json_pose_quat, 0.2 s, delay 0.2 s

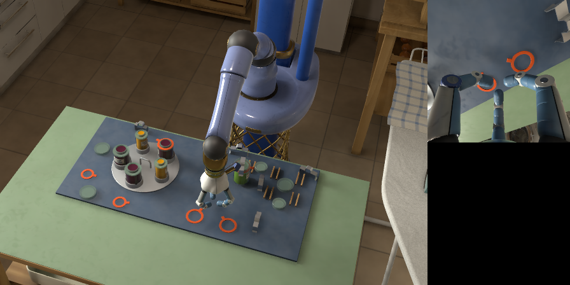R 609 9 74, 3 2 -100, 90 44 3, 21, tips 0 -19 132, 16 9 133, -16 9 133. Base. Camera 1719 328 1537, -67 -20 -72, -31 95 3
{"arm": {"position": [0.609, 0.009, 0.074], "rotation": [0.007, 0.530, 0.848, 0.015], "gripper": 0.021, "thumb": [0.000, -0.019, 0.132], "index": [0.016, 0.009, 0.133], "middle": [-0.016, 0.009, 0.133]}, "base": [0.000, 0.000, 0.000]}

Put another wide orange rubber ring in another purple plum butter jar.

{"arm": {"position": [0.652, 0.071, 0.049], "rotation": [0.001, 0.530, 0.848, 0.005], "index": [0.016, 0.010, 0.133], "middle": [-0.016, 0.010, 0.133]}}
